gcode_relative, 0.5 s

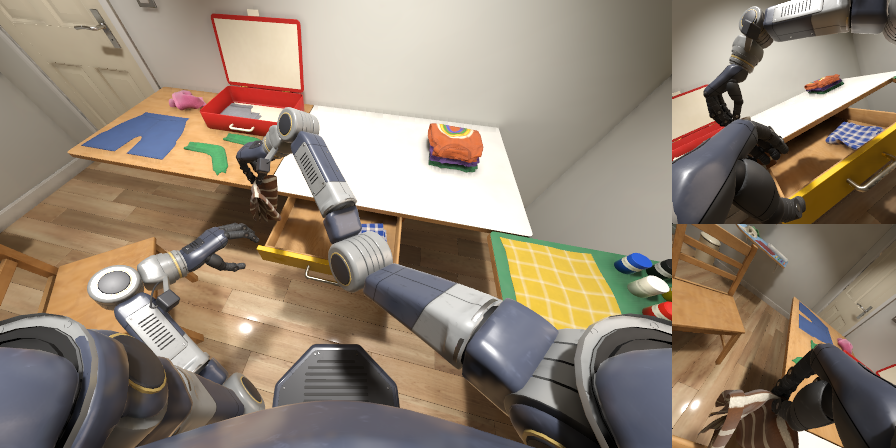R 577 231 907, 6 19 -98, 32 93 20, 0, tips 14 37 124, 22 50 126, 8 52 126, -13 47 122, -27 49 109. L 375 226 851, 25 -51 -82, -78 40 -48, 57, tips 15 -11 124, 21 -83 125, 4 -82 125, -13 -83 122, -28 -85 109. Base. Head 0 54. Camera 106 2 1352, 58 0 -81, 0 -100 0

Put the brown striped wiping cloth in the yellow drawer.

T1 G91 G1 X0.4 Y-0.2 Z-0.1 A0.0 B-0.4 C-3.8 S0.0
T2 G91 G1 X15.8 Y8.8 Z8.9 A-10.4 B8.3 C8.2 S57.2
